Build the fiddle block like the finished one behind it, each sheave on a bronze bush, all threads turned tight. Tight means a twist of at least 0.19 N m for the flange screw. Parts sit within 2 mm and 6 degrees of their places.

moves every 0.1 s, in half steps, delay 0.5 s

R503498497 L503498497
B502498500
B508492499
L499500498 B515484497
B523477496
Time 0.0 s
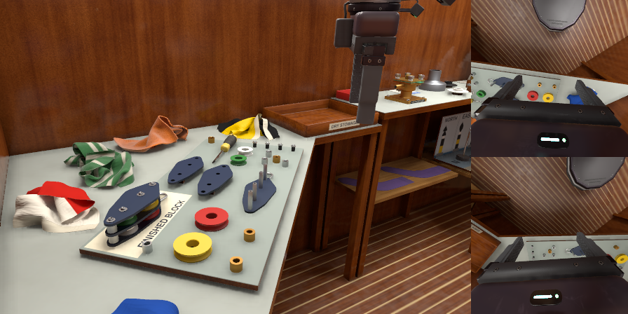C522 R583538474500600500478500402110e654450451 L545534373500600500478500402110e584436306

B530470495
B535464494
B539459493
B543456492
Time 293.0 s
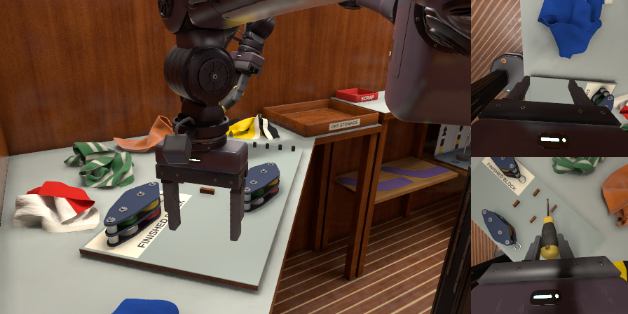C522 R498553490468593481458504590032e582478536 L489572354500600500404500528080e534489297

R521478398492568455500e442474406
R519482400490564456500e451494424
R516490396489552468500e457520453
R514496393486540480500e461538477
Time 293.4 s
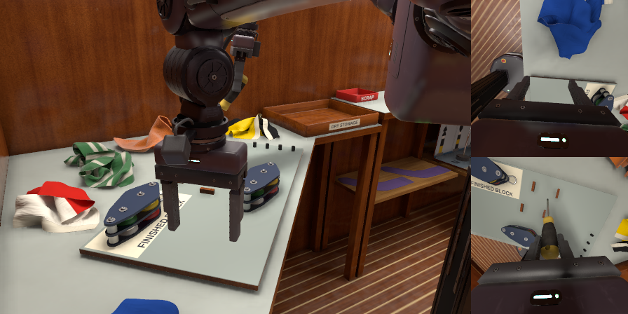C522 R501545469496600494508506600032e562459514 L489572354500600500404500528080e534489297

R514502393485538484500
R511506399486536486500
R509524428490524490500
R507536461495512497500
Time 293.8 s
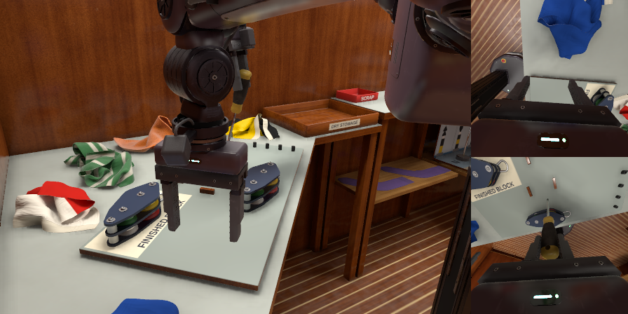C522 R505540446524596484555501583032e551457498 L489572354500600500404500528080e534489297

R504526486
hold
hold
R503498503500500500500
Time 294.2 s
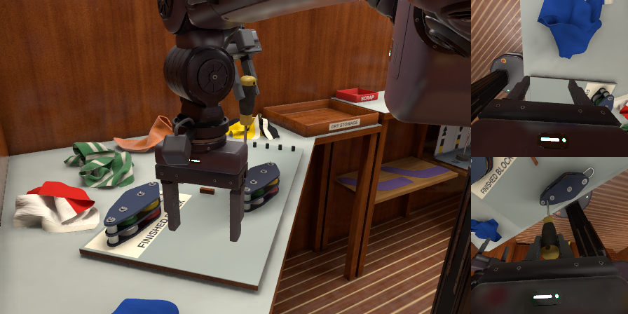C522 R507542423529590467575500566032e544468497 L489572354500600500404500528080e534489297

hold
hold
hold
hold
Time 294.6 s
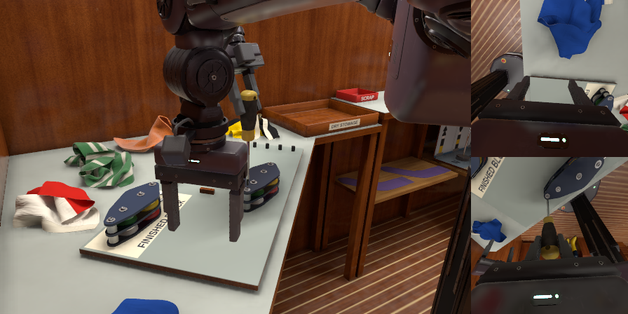C522 R507546420528589465578500563032e543471497 L489572354500600500404500528080e534489297

hold
hold
hold
R504500505
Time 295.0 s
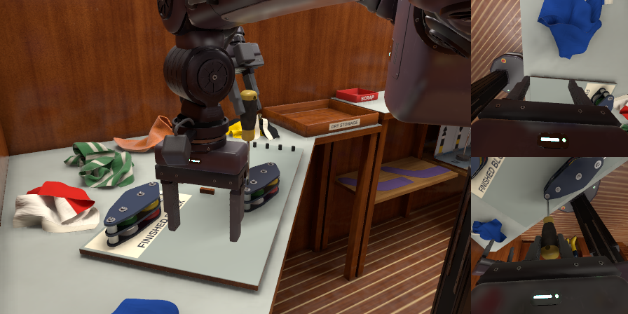C522 R507546420528589465578500563032e543471497 L489572354500600500404500528080e534489297

hold
hold
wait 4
R501498502
R501500502498502501500
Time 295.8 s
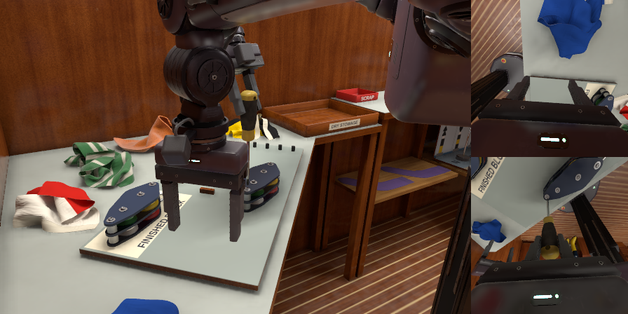C522 R507547420528589465578500563032e543471497 L489572354500600500404500528080e534489297

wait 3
R501502502
R501510502500498500500
R503514503
R504512502
R504510502
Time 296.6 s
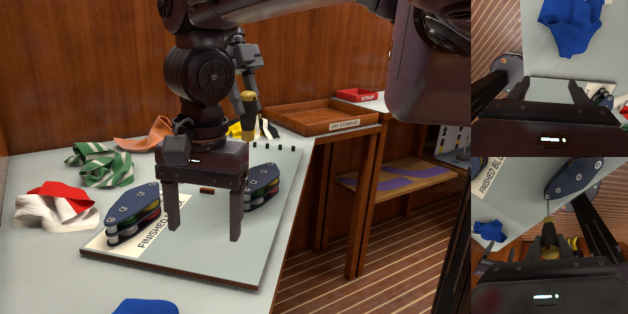C522 R507547420528589465578500562032e543471498 L489572354500600500404500528080e534489297

R503514500
R503516500501510502500
R503518500501524502500
R501520502498534501500
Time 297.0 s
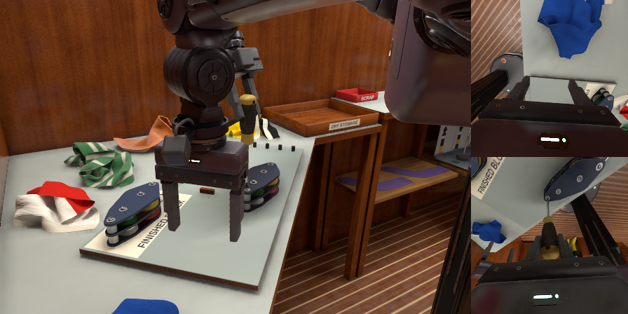C522 R507549420528589465578500563032e542472498 L489572354500600500404500528080e534489297

R503518503500538500500
R503518500500540500500
R503520500501542502500
R503518500501540502500
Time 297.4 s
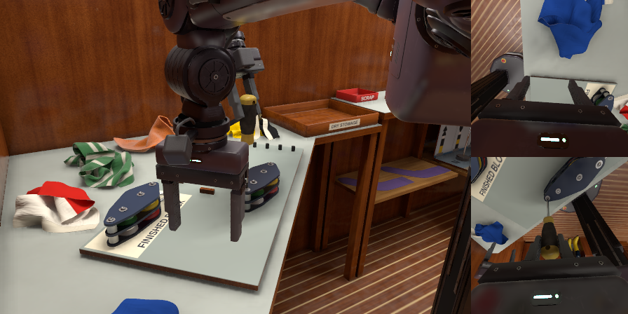C522 R507549420525589463583500556033e543474500 L489572354500600500404500528080e534489297

R503520500500540500500
R503520500500540500500
R503520500500540500500
R503520500500542500500
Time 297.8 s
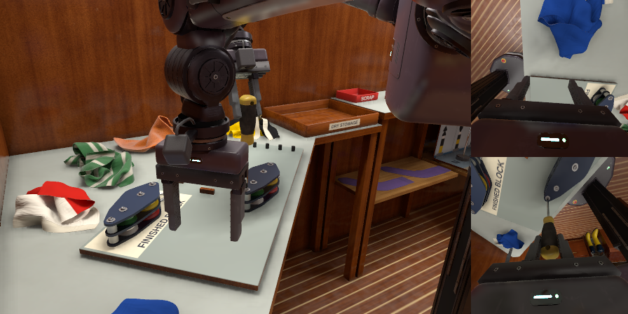C522 R506549420513589457595501530032e546479508 L489572354500600500404500528080e533489297

R501520502500542500500
R501520502502540499500
R501520502502542499500
R503520500500542500500
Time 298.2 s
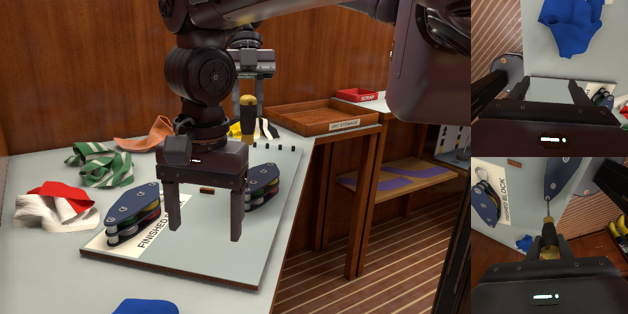C522 R506549420500589455600501501032e548483513 L489572354500600500404500528080e533489297

R503520500500542500500
R501520502502542499500
R501520502500542497500
R501520502499532498500
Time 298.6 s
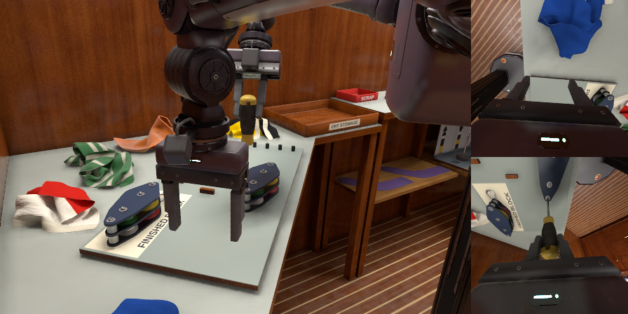C522 R506549420485589457595501468032e550485516 L489572354500600500404500528080e533489297

R504520502500516500500
hold
hold
R501500502500496500500
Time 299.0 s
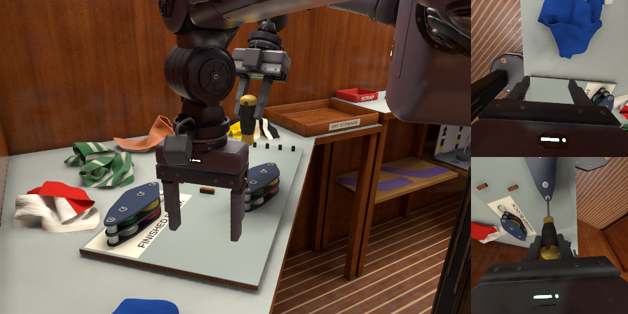C522 R506549420475589463584501445032e549485515 L489572354500600500404500528080e533489297

R503498503502494499500
R503488503502490499500
R505476506500482500500
R509476511500464500500
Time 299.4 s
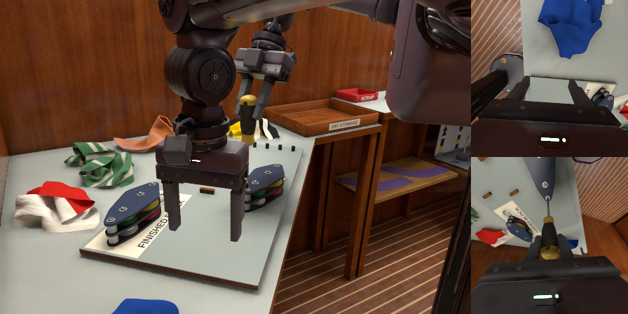C522 R506549420472589464580501440032e549485515 L489572354500600500404500528080e533489297

R513488513500444500500
R513496516500428500500
R511500520500422500500e499486496
R511500520498420501500e493476485
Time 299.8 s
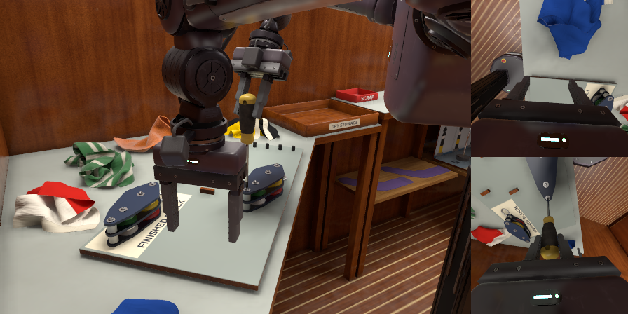C522 R506547420477589462585500448032e550485516 L489572354500600500404500528080e534489297

R514500520500418503500
R515500519501418502500
R514502517500422500500e476450442
R510504515500438500500e486444444
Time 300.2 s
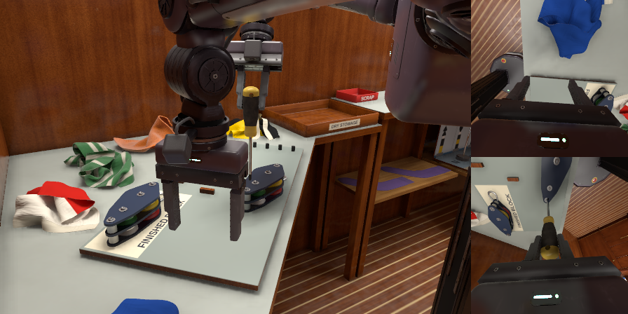C522 R508545424499590455600500496032e551483517 L489572354500600500404500528080e534489297

R506504513500456503500e490460456
R505502509500476503500
hold
R504500502500500500500
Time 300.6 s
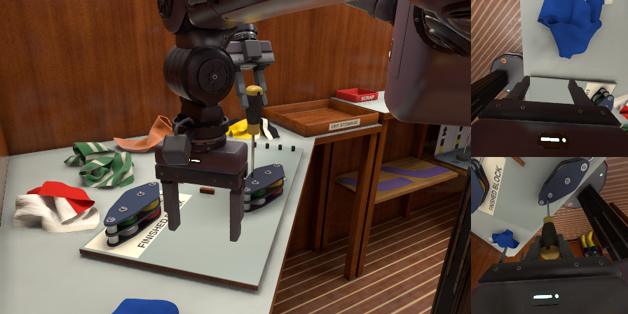C522 R510546428525589462584500555032e547475508 L489572354500600500404500528080e534489297

R504500502
hold
hold
R503500500
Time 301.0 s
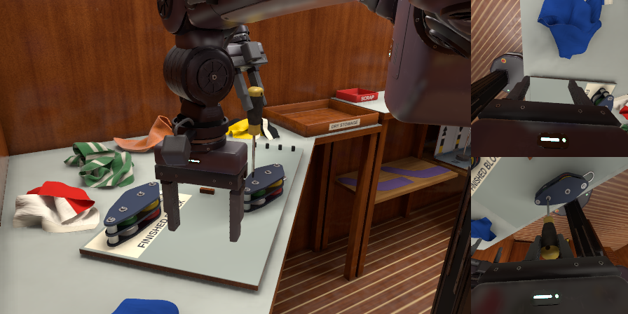C522 R511547429531590468570501571032e546469503 L489572354500600500404500528080e534489297

R503500500
hold
hold
hold
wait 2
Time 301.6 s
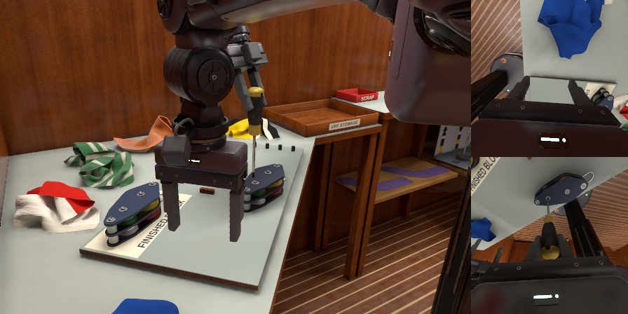C522 R511547429531590468571501571032e546470502 L489572354500600500404500528080e534489297

R506498501500506500500
R507498499499512498500
R509498498497514500500
R507498499497514500500
hold
R504500502500502500500
R503500500
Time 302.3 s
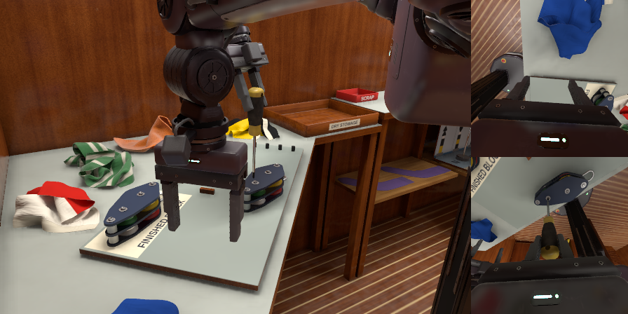C522 R511547429530589467574500568032e546471504 L489572354500600500404500528080e534489297

hold
R504500502
R504508502
R504512502501502502500
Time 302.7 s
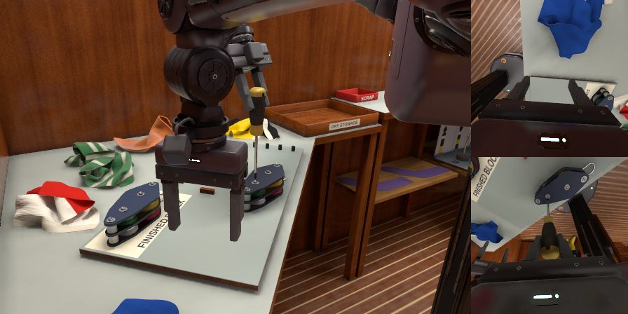C522 R512547429528589464578501563032e547473507 L489572354500600500404500528080e534489297

R501510502
R501506502500500500500
R501508502
R504510502500502500500
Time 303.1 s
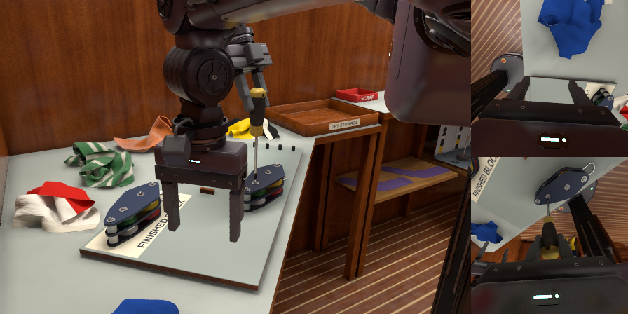C522 R512548429528589464578501563032e547473507 L489572354500600500404500528080e534489297

R503512500500516500500
R503512500500530500500
R504512502500536500500
R504514502501536502500
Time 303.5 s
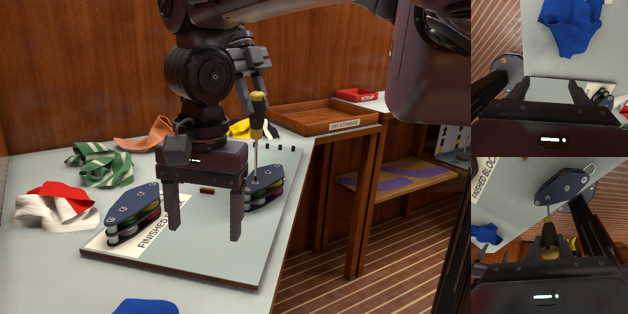C522 R512549429528589464578501562032e547474507 L489572354500600500404500528080e534489297

R501514502500538500500
R501514502500538500500
R503514500501538502500
R503514500501538502500
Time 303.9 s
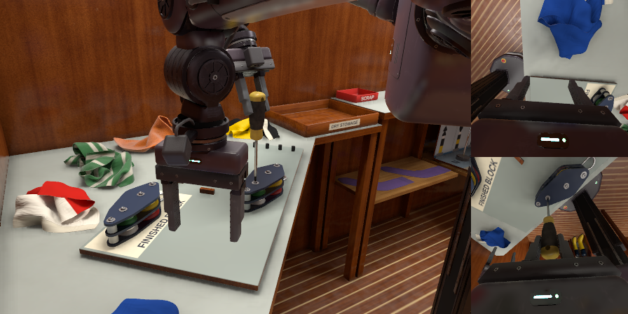C522 R512549429521589460588501547032e549477512 L489572354500600500404500528080e534489297

R501514502500538500500
R501514502500538500500
R501514502500536500500
R501514502502538499500
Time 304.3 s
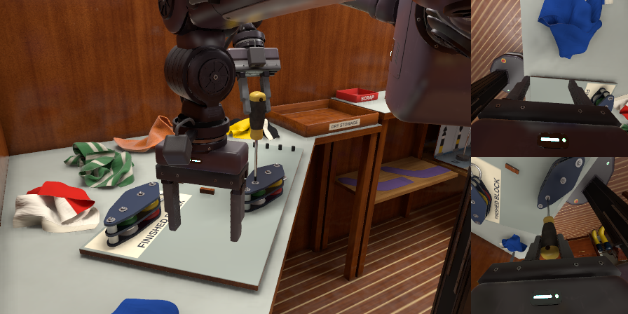C522 R512549428508589455598501520032e553481518 L489572354500600500404500528080e534489297

R501514502502540499500
R501514502500538500500
R501514502500538500500
R501516502500540500500
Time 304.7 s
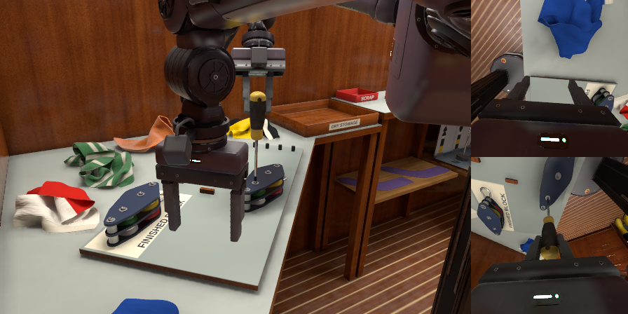C522 R511549428496589455600501493032e556484522 L489572354500600500404500528080e534489297

R501514502500540500500
R501514502500540500500
R501516502502540499500
R501516502502538499500
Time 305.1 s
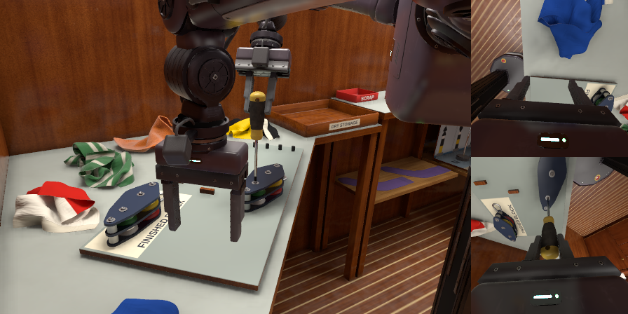C522 R511549428484589457594501466032e557486523 L489572354500600500404500528080e534489297

R501516502500526500500
hold
hold
R501496502500496500500
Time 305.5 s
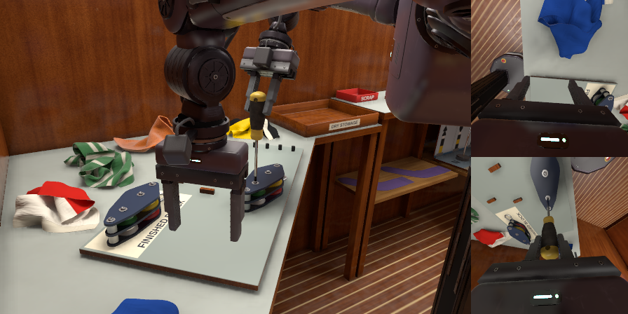C522 R511549428473589464581501442032e556486522 L489572354500600500404500528080e533489297

R503492503500492500500
R504482505500486500500
R508476507500476500500
R514480514500454500500
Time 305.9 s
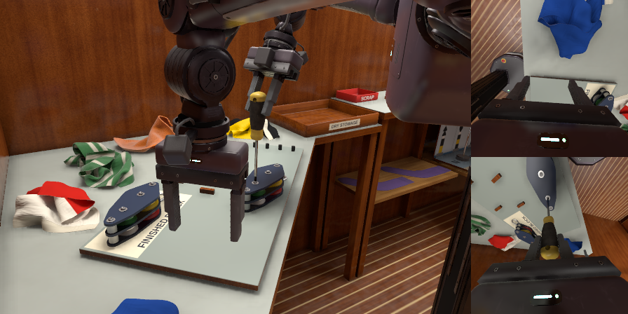C522 R511549428469589467575502434032e555485521 L489572354500600500404500528080e533489297

R518490522500434500500
R520496528500422500500e518498516
R520500530500416500500e506486501
R521500529500414500500
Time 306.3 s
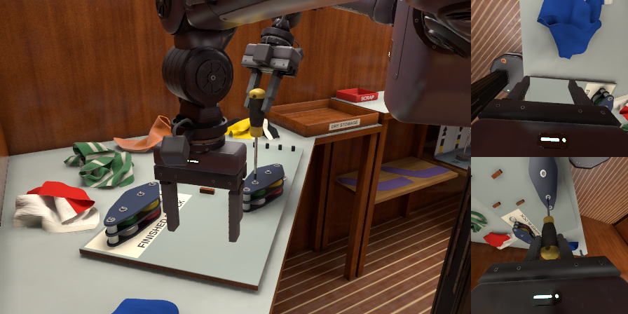C522 R511546429474589463583501444032e557485523 L489572354500600500404500528080e534489297

R523500528500416500500
R521500526500416500500e475452463
R519502526500418500500e475430451
R515504524500434500500e482430450
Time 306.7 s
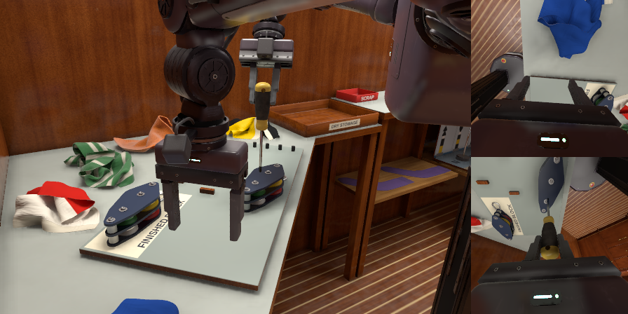C522 R515545435498589455600501497032e561484526 L489572354500600500404500528080e534489297

R512506518500454500500
R509504511500476503500
hold
R503500503500500500500
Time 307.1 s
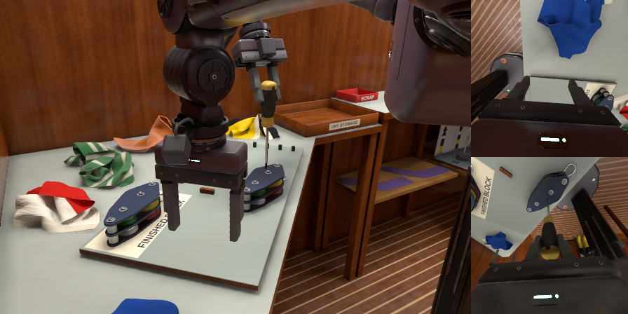C522 R519546441528589464578500562032e556474519 L489572354500600500404500528080e534489297

hold
hold
hold
hold
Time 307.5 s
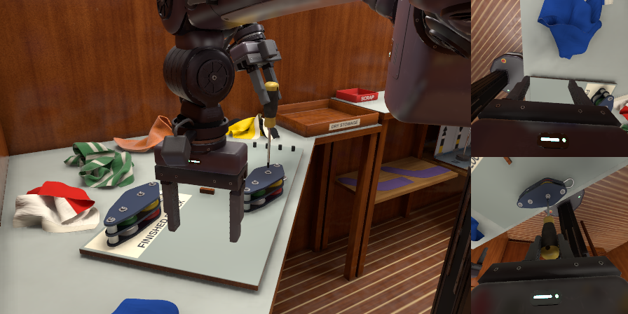C522 R520546443533589469567501574032e555468514 L489572354500600500404500528080e534489297

R504498502
hold
hold
hold
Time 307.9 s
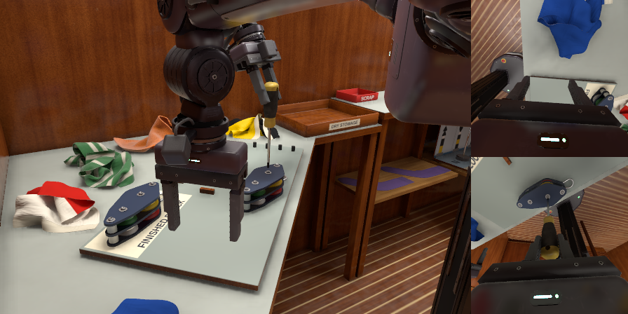C522 R520546443533589469568500574032e555468514 L489572354500600500404500528080e534489297

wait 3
R504504502500498500500
R504510502498496501500
R503512503
R503508503
R503504500
R503506500
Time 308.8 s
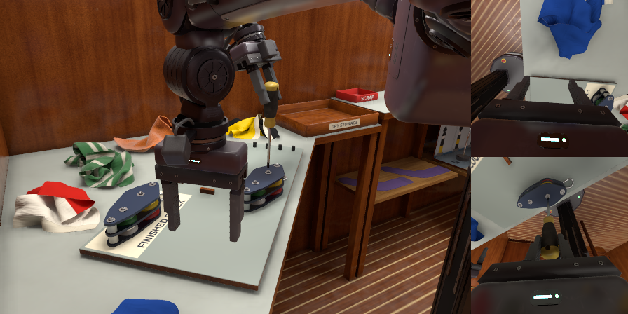C522 R520546443533589469567500574032e555469514 L489572354500600500404500528080e534489297

R503508500500508500500
R501510502500522500500
R501510502498532501500
R503512503498538501500
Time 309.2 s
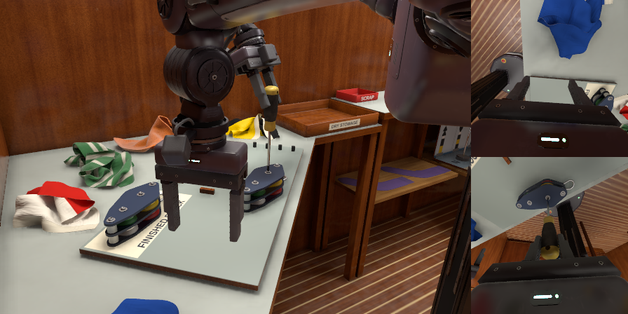C522 R520549443533589469566501575032e554469514 L489572354500600500404500528080e534489297

R503510500500538500500
R503512500501538502500
R503512500501536502500
R503514500500536500500
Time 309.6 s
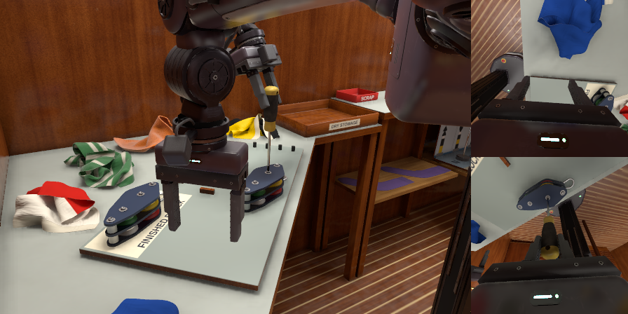C522 R520549443530589466574501567032e556472518 L489572354500600500404500528080e534489297

R501514502500538500500
R503514500500538500500
R503514500501538502500
R503514500501538502500
